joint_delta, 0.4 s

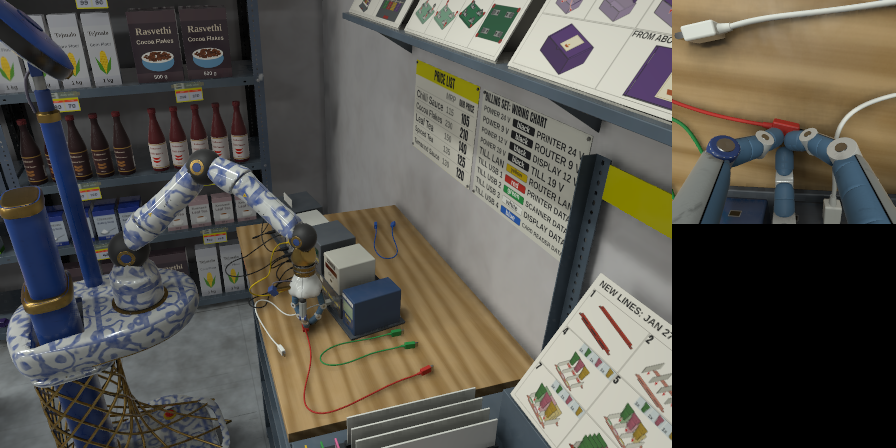R joints 15 40 -31 90 17 54 -107, 461 -330 874, -4 -10 -99, 55 83 -11, 5, tips 0 -9 146, 6 6 144, -12 7 143. Torso joints 477. Base. Camera 46 -1435 1790, 37 81 -46, 90 -43 -2

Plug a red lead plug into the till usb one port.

R539514526493531490471525t500486489i514506489m492503490 B500500500
